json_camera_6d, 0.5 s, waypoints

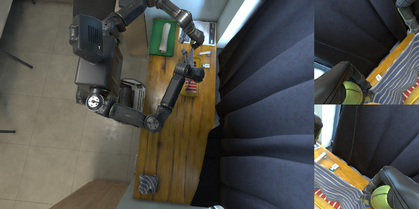R 226 -181 958, -1 4 100, 100 -5 1, 0, tips 15 41 125, 18 51 126, 4 48 125, -13 47 122, -27 49 110. L 237 -366 996, 2 16 99, -96 -28 6, 0, tips 15 -39 125, 21 -50 126, 4 -47 125, -12 -47 122, -28 -49 109. Base. Camera 1922, 0 -20 -98
{"right": {"position": [0.226, -0.181, 0.958], "rotation": [-0.052, -0.998, 0.041, 0.999, -0.052, 0.013], "gripper": 0.000, "thumb": [0.015, 0.041, 0.125], "index": [0.018, 0.051, 0.126], "middle": [0.004, 0.048, 0.125], "ring": [-0.013, 0.047, 0.122], "little": [-0.027, 0.049, 0.110]}, "left": {"position": [0.237, -0.366, 0.996], "rotation": [-0.285, 0.946, -0.152, -0.958, -0.279, 0.062], "gripper": 0.000, "thumb": [0.015, -0.039, 0.125], "index": [0.021, -0.050, 0.126], "middle": [0.004, -0.047, 0.125], "ring": [-0.012, -0.047, 0.122], "little": [-0.028, -0.049, 0.109]}, "base": [0.000, 0.000, 0.000]}

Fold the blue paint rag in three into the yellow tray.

{"right": {"position": [0.244, -0.175, 0.978], "rotation": [-0.052, -0.998, 0.041, 0.999, -0.051, 0.013], "gripper": 0.000, "thumb": [0.017, 0.066, 0.115], "index": [0.019, 0.036, 0.120], "middle": [0.005, 0.043, 0.123], "ring": [-0.013, 0.047, 0.122], "little": [-0.027, 0.049, 0.110]}, "left": {"position": [0.255, -0.361, 1.015], "rotation": [-0.285, 0.947, -0.152, -0.958, -0.278, 0.062], "gripper": 0.000, "thumb": [0.017, -0.064, 0.115], "index": [0.019, -0.036, 0.120], "middle": [0.005, -0.042, 0.122], "ring": [-0.012, -0.047, 0.122], "little": [-0.028, -0.049, 0.109]}, "base": [0.000, 0.000, 0.000]}
